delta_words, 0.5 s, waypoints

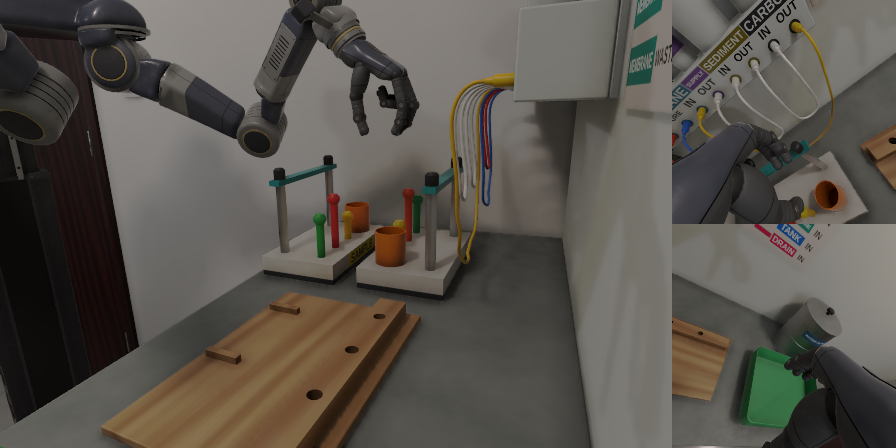R -321 -27 362, 0 100 0, 71 0 -71, 96, tips 15 -12 123, 21 106 124, 4 106 125, -13 107 122, -28 104 102. L 71 37 717, 0 100 0, -91 0 41, 40, tips 15 -19 125, 24 -74 125, 6 -74 125, -10 -40 66, -21 -39 60. Base. Camera 312, -1 27 96, 100 4 0

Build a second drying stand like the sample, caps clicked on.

done
